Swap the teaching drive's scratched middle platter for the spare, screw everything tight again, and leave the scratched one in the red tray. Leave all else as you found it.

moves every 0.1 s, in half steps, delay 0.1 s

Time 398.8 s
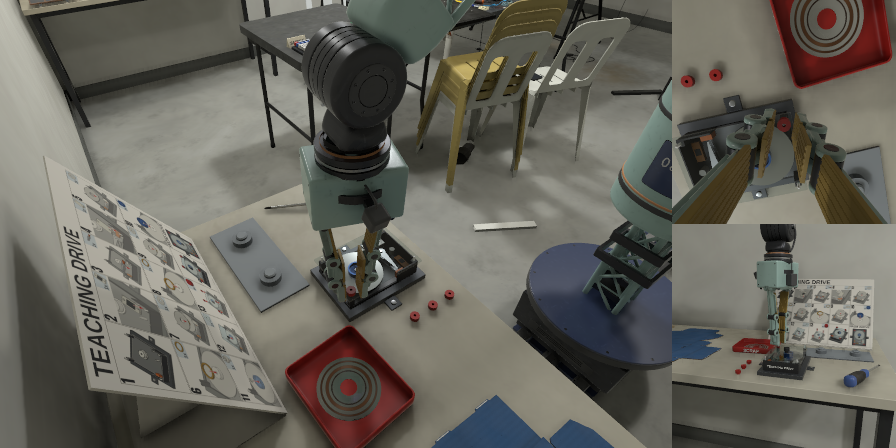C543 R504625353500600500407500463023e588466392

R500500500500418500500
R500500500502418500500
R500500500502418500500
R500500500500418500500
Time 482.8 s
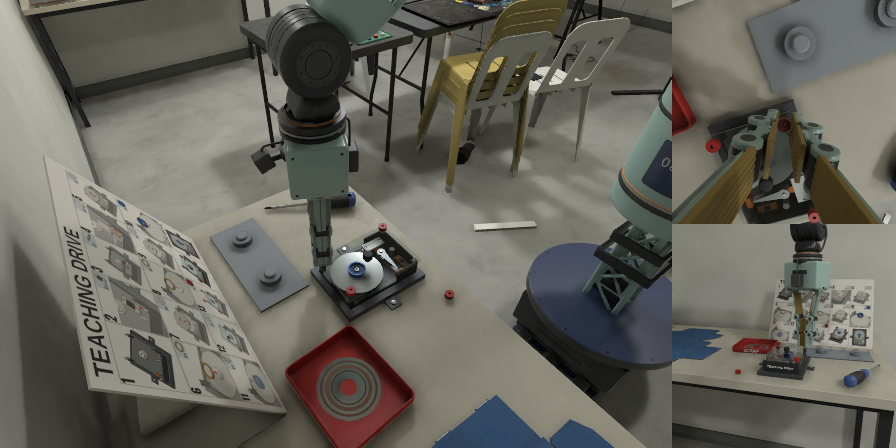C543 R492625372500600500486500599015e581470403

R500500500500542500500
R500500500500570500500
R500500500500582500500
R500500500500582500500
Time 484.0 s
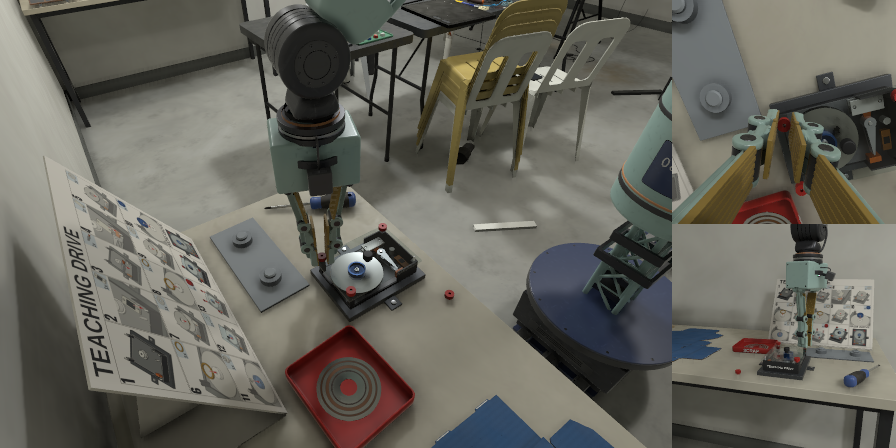C543 R492625372500600500600500503015e581470403

R500498500500582500500
R500498500500584500500
R502498500500584500500
R502498500500584500500
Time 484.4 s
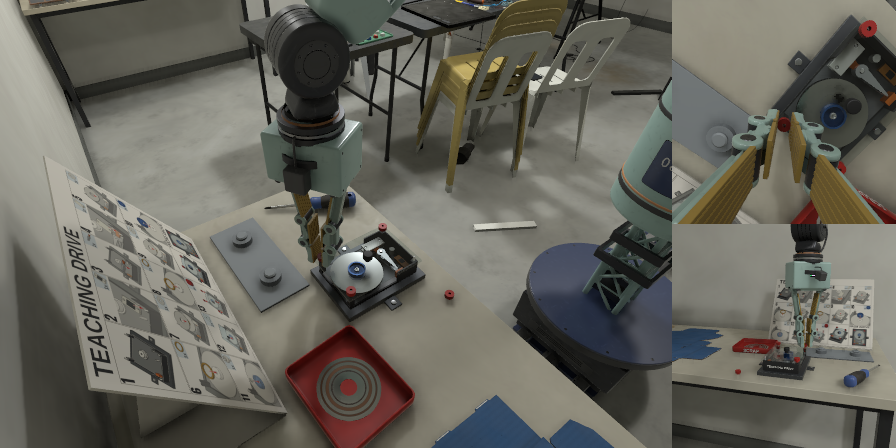C543 R492625372500600500583500445015e581470403

R502498500500584500500
R502498500500582500500
R502498500500582500500
R502498500500584500500
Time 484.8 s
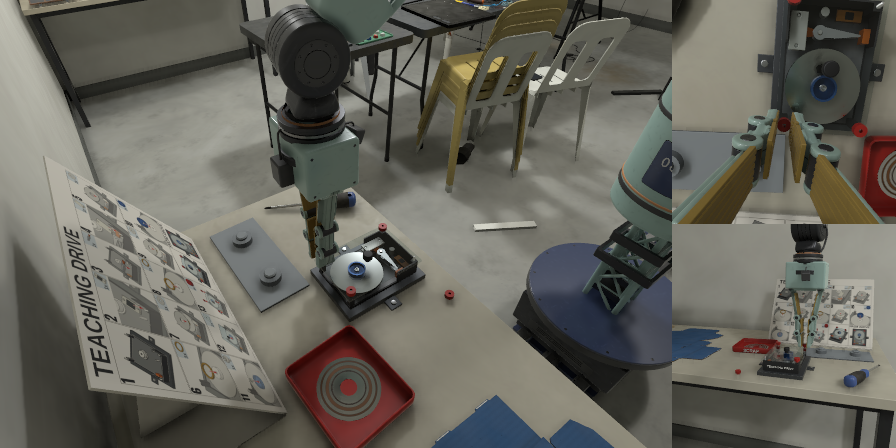C543 R492625372500600500536500407015e581470404

R502498500500584500500
R502498500500582500500
R502498500500582500500
R502498500500584500500
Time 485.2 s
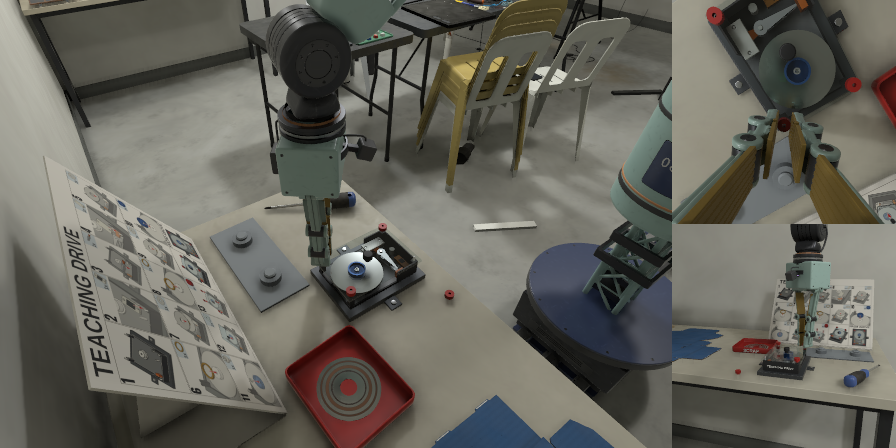C543 R492625372500600500475500403015e581470404

R502498500500584500500
R502498500500582500500
R502498500500582500500
R502498500500584500500
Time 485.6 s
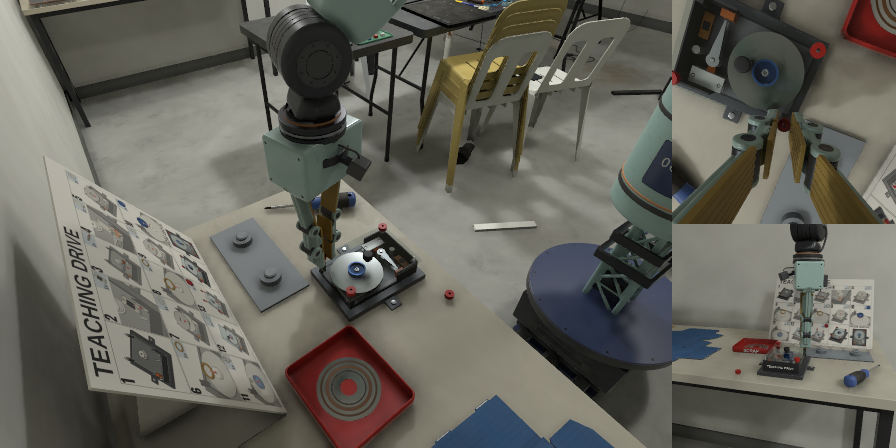C543 R492625372500600500423500436015e581470403

R500498500500584500500
R500498500500584500500
R500498500500582500500
R500498500500582500500
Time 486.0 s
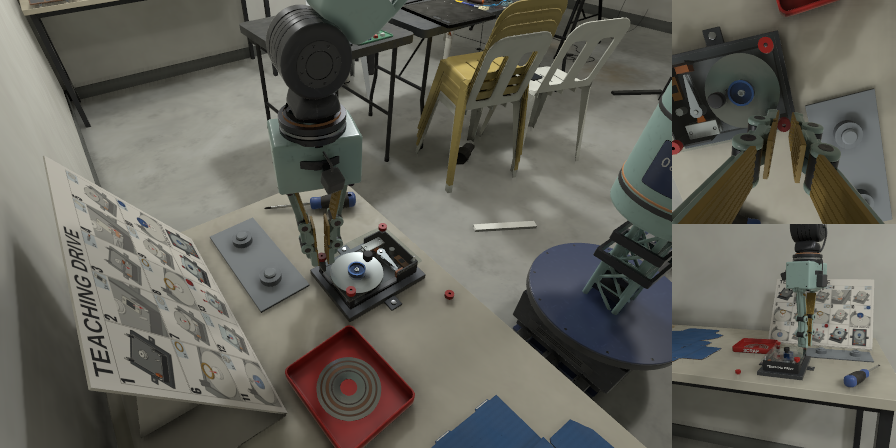C543 R492625372500600500400500492015e581470403

R500498500500584500500
R500498500498584500500
R500498500498584500500
R500498500500582500500
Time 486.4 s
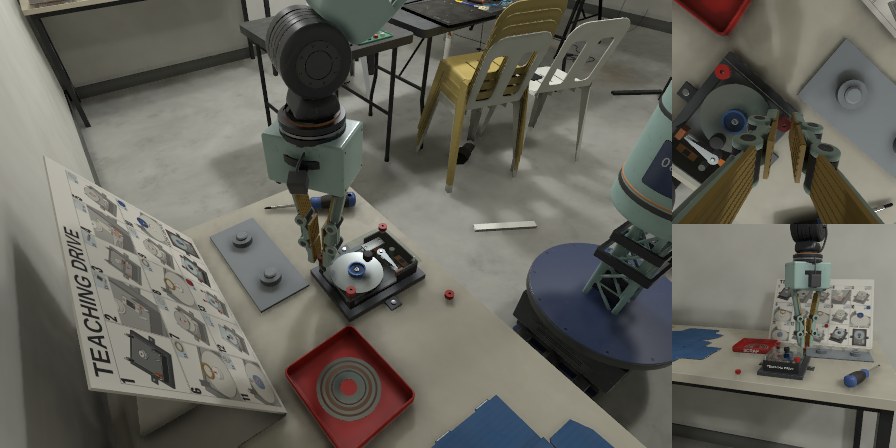C543 R492625372500600500415500552015e581470404

R500498500500582500500
R500498500500568500500
R500498500500536500500
hold
